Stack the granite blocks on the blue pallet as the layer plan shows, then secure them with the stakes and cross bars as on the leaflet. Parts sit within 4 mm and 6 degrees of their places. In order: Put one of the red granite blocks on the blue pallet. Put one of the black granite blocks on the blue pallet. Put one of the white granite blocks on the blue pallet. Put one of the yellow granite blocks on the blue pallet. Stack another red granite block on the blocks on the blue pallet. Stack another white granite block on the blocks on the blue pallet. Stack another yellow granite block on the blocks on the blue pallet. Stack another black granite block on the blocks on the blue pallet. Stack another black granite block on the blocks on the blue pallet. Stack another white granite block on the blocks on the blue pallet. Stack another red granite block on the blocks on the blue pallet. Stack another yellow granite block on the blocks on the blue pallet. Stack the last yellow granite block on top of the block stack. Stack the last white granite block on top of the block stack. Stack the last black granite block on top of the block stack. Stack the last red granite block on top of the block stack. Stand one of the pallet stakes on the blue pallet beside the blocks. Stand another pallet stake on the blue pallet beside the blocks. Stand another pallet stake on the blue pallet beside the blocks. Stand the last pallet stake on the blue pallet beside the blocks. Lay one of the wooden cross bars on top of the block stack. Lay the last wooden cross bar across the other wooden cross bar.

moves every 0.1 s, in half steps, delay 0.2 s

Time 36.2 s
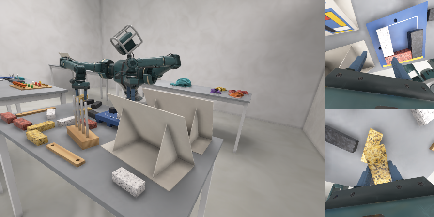C517 R359582542499600500401499489045e304519588 L455560494500600500458500591070e521500531

R592480443500464500500e568488413 L517458489501544498500
R592480441500464500500e575490418 L517456487498544499500
R593480439498462499500e578492425 L517456487500542500500
R592482441498462499500e582492433 L517456487500542500500
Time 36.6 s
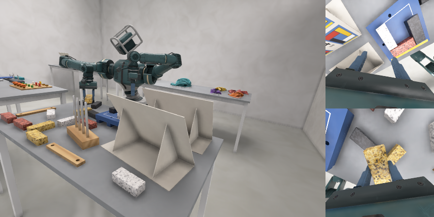C517 R381578528499600500408500460045e318517569 L458550491500600500492500600070e522499532

R592484441500464500500e589496438 L515456488500542500500
R592486441500464500500e593500443 L515458488500542500500
R592492441498462499500e595504450 L515458488500542500500
R590500440498464499500e599506458 L514462490501538498500
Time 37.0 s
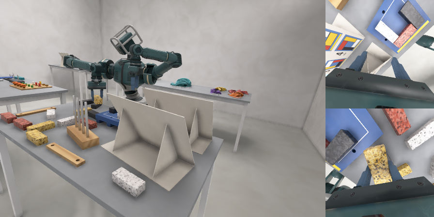C517 R401575515500600501423500436045e337516555 L462540488499600500523500597070e522497533

R588506441498464499500 L511464491501534498500
R577512448497468501500 L511472491500528500500
R561514458497474501500 L509480492500522500500
R542512470500482500500 L505484498500514500500
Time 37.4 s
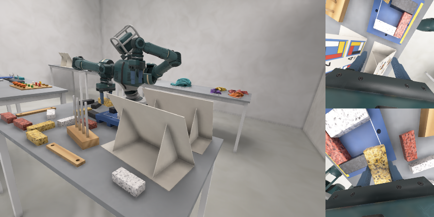C517 R418576505500600500440501420045e358519548 L464534486500600500545500590070e521496533

R524508481500490500500 L503490499500508500500
R508502490
hold
hold
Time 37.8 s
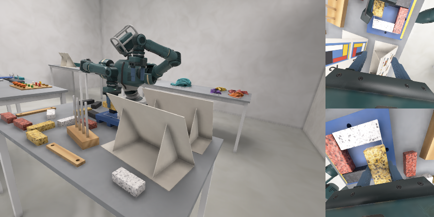C517 R426579500500600500449500414045e367521546 L465531485500600500553500585070e520496533

hold
R498502499500498500500
R498512499501496498500
R498524499
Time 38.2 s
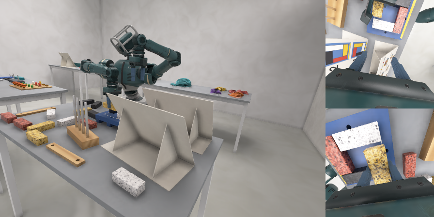C517 R426580499500600500450500413045e367521546 L465531485500600500553500585070e520496533

R499532502
R503534503 L500498500
R508530503
R508524501
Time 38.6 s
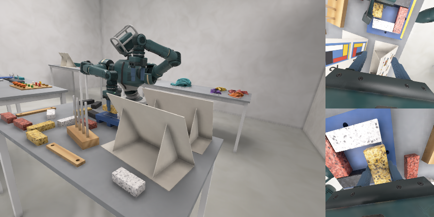C517 R426586500501600501450501413045e366524546 L465531485500600500553500585070e520496533

R506522502500500500518
R504516501
R501512503
hold
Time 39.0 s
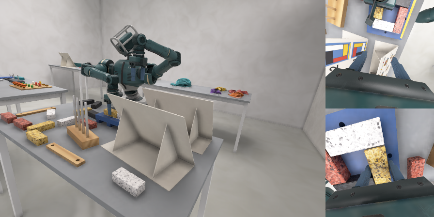C517 R427591500501600500450501413059e367527546 L465531485500600500553500585070e520496533

hold
hold
R500488500
R500472500 L501500498
R497450501
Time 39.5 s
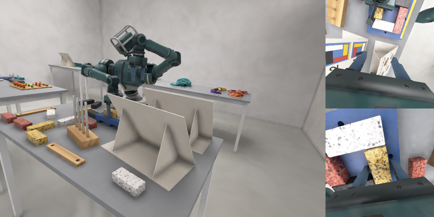C517 R427591500501600501450501413063e367527546 L465531485500600500553500585070e520496533

R491438501500500500507
R476446502500504500500
R456466506500506500500 L498502499
R427482509500508500500 L487508500
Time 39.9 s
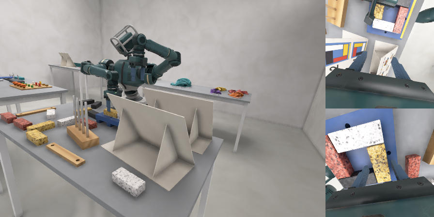C517 R425580500501600500450501414070e365521547 L465531485500600500553500585070e520496533

R404492509500512500500 L475516500
R389500510500514500500 L454532499
R384504513500514500500 L433548498
R382510512502514501500 L415562496
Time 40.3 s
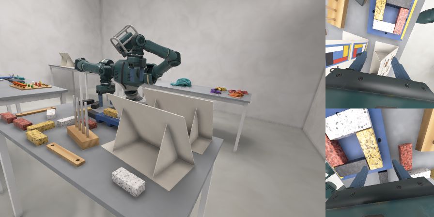C517 R407577502501600500443500418070e348519550 L460534485500600500553500585070e518496531

R382516512502514501500 L404568497
R384520513502514501500 L402570496e433512468
R384520513500514500500 L404570497e428514471
R382520512500514500500 L401570498e422518473
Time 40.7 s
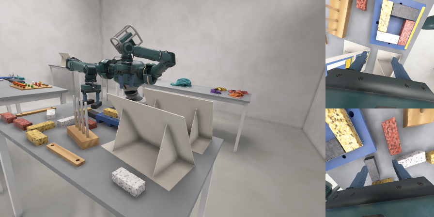C517 R382580504501600500435501424070e330521559 L442548484500600501553499585070e505499524

R384520511501514503500 L402570496
R382518512501514503500 L402572496
R384520513500514500500 L404570497
R384520513500514500500e458504549 L401570498
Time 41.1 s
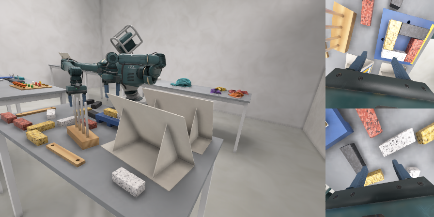C517 R361584506500600500429500430070e316523570 L424561484500600501553499585070e488504519

R384520513499514502500 L401570498497502501500
R384516511499514502500 L404572497
R389518510500514500500 L408568496
R404516509502512501500 L427566496500500500500
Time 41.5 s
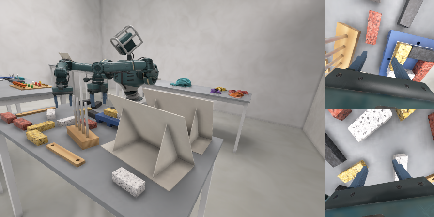C517 R337588509500600499422500438070e308525580 L403576483500600500553500585070e468514518

R421514509502510501500 L448560497
R445508506499506502500 L473546497
R467504504499504502500 L488530498
R485502501 L499514497
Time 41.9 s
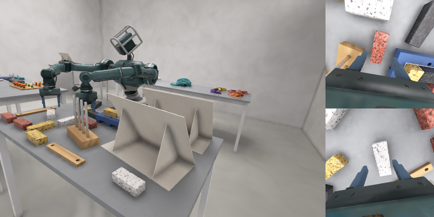C517 R318591510500600500417501444070e305527585 L389589483500600501553499585070e453523520

L500506500
hold
hold
L500508500
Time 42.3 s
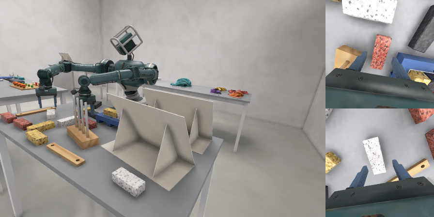C517 R315592511500600500416500445070e305527585 L389592483500600500553500585070e453524520

L502520501
L502534501
L502540501
L500542500
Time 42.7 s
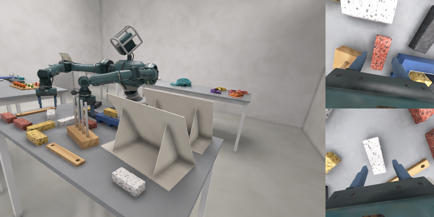C517 R315592511500600500416500445070e305527585 L389595483500600500553500585070e453526520

L500540500500498500460
L500530500500498500460
L499520502500500500460
L500510500498502499460
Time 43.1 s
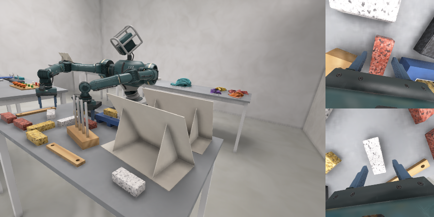C517 R315592511500600500416500445070e305527585 L389603483500600500553500585062e452531521

L500504500500500500460
L500502500500500500490
R500500500 L500502500500500500490
L500502500500500500490
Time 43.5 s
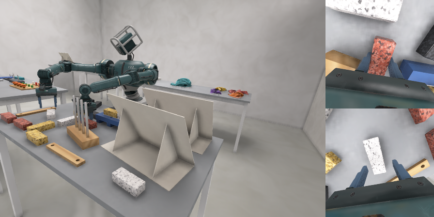C517 R315592511500600500416500445070e305527585 L389605483500600500553500585045e452532521

hold
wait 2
L500488500
L500470500
L501438498e507456498
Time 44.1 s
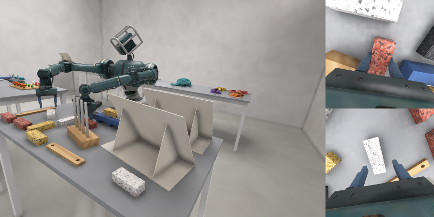C517 R315592511500600500416500445070e305527585 L389604483500600500553500585045e452531521

L504416501500498500500
L515408505498490499500
L528420512500480500500
L545426516499466502500
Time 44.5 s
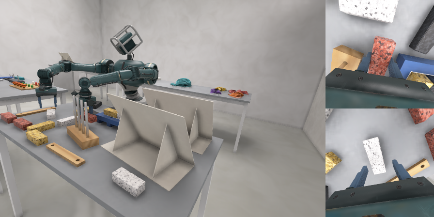C517 R315592511500600500416500445070e305527585 L390590484500600500550500586045e455522520

L559432520500458500500
L566446523500454500500
L567464525500450500500
L573480527500446500500
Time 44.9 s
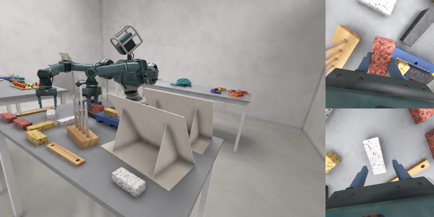C517 R315592511500600500416500445070e305527585 L403576488500600500520500598045e470510518

L575490528500446500500
L576496526500446500500
L576498526502446501500
L576498526502446501500e571478516
